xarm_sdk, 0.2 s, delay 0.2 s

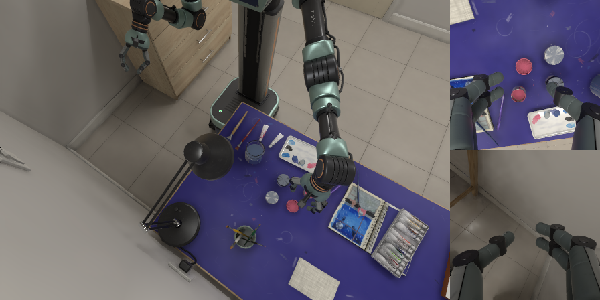R 510 -238 222, 70 0 -72, 50 -72 48, 29, tips 0 -23 145, 12 23 147, -12 23 147. L 592 583 163, 12 -2 -99, -22 -98 0, 60, tips 0 39 145, 12 -37 146, -12 -37 146. Camera 833 489 940, -29 -26 -92, -56 83 -6
right.set_servo_cartesian([510.4, -237.7, 221.6, 146.2, -30.1, 53.2])
right.set_gripper_position(195)
right.move_thumb(0.0, -23.3, 145.4)
right.move_index(11.5, 22.7, 146.7)
right.move_middle(-11.5, 22.7, 146.7)
left.set_servo_cartesian([591.5, 583.2, 162.7, -179.9, -6.8, -12.7])
left.set_gripper_position(402)
left.move_thumb(0.0, 39.2, 145.3)
left.move_index(11.5, -37.5, 146.2)
left.move_middle(-11.5, -37.5, 146.2)

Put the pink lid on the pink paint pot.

right.set_servo_cartesian([509.9, -238.2, 182.7, 146.2, -30.1, 53.2])
right.set_gripper_position(196)
right.move_index(11.5, 23.0, 146.9)
right.move_middle(-11.5, 23.0, 146.9)
left.set_servo_cartesian([591.3, 583.2, 124.4, -179.9, -6.7, -12.7])
left.set_gripper_position(404)
left.move_thumb(0.0, 39.4, 145.3)
left.move_index(11.5, -37.7, 146.0)
left.move_middle(-11.5, -37.7, 146.0)
